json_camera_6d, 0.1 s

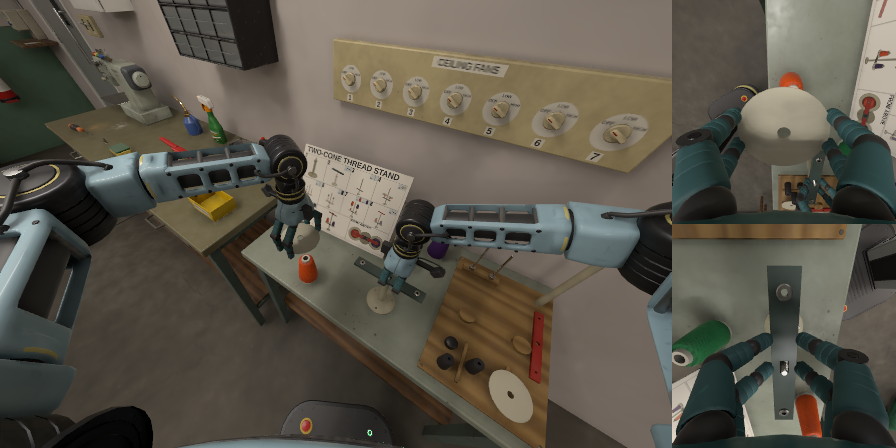R 154 147 593, 0 68 73, -57 60 -56, 22, tips 19 -19 130, 19 20 130, -19 19 131, -19 -19 130. L -92 32 568, 0 68 73, 57 -60 56, 85, tips 19 51 132, 19 -51 132, -19 -52 132, -19 51 132. Base. Camera 676, 0 -68 -74
{"right": {"position": [0.154, 0.147, 0.593], "rotation": [0.820, 0.419, -0.388, -0.572, 0.597, -0.563], "gripper": 0.022, "thumb": [0.019, -0.019, 0.130], "index": [0.019, 0.020, 0.130], "middle": [-0.019, 0.019, 0.131], "ring": [-0.019, -0.019, 0.130]}, "left": {"position": [-0.092, 0.032, 0.568], "rotation": [-0.820, -0.419, 0.389, 0.572, -0.603, 0.556], "gripper": 0.085, "thumb": [0.019, 0.051, 0.132], "index": [0.019, -0.051, 0.132], "middle": [-0.019, -0.052, 0.132], "ring": [-0.019, 0.051, 0.132]}, "base": [0.000, 0.000, 0.000]}

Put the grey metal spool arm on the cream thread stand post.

{"right": {"position": [0.154, 0.150, 0.596], "rotation": [0.821, 0.420, -0.387, -0.571, 0.597, -0.563], "gripper": 0.007, "thumb": [0.019, -0.007, 0.126], "index": [0.019, 0.002, 0.124], "middle": [-0.019, 0.000, 0.123], "ring": [-0.019, -0.001, 0.123]}, "left": {"position": [-0.093, 0.031, 0.568], "rotation": [-0.820, -0.420, 0.389, 0.572, -0.603, 0.556], "gripper": 0.071, "thumb": [0.018, 0.037, 0.132], "index": [0.021, -0.030, 0.132], "middle": [-0.017, -0.027, 0.132], "ring": [-0.017, 0.028, 0.132]}, "base": [0.000, 0.000, 0.000]}
